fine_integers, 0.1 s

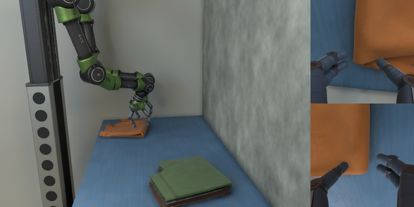R 384 63 870, 14 -1 -99, 99 -8 14, 54, tips 0 -36 146, 12 35 147, -12 36 147. L 401 256 870, 14 -1 -99, -99 8 -14, 55, tips 0 36 145, 12 -35 146, -12 -35 146. Base. Camera 452 -1599 1408, 1 97 -24, 100 -2 -3
38365,6332,86982,22290,20633,1453,5444,0,-3606,14585,1151,3546,14695,-1152,3550,14688,40065,25585,86978,-20628,22359,-1541,5463,0,3637,14525,1152,-3525,14636,-1151,-3547,14637,0,0,0

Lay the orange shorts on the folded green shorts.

38221,6109,85699,22756,21057,664,5496,0,-3632,14588,1152,3582,14700,-1151,3587,14692,40079,25254,85687,-21009,22776,-634,5553,0,3704,14527,1151,-3561,14640,-1152,-3583,14641,5,5,0
